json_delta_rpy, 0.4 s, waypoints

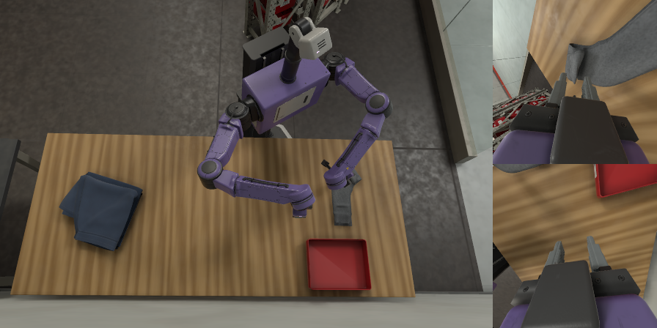R 512 -237 1021, 8 11 -99, 82 -57 0, 46. L 492 83 884, 1 62 -79, -1 -79 -62, 32. Base. Camera 590 -581 2274, -26 20 -94, 53 85 4

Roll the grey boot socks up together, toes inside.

{"right": {"position": {"x": -0.1, "y": 0.1, "z": 0.0}}, "left": {"position": {"x": -0.2, "y": 13.4, "z": 8.1}, "rotation": {"roll": -13.7, "pitch": 0.1, "yaw": -0.1}, "grip": 0.39}, "base": {"forward": 0.2, "left": 0.0, "turn_left": 0.0}}
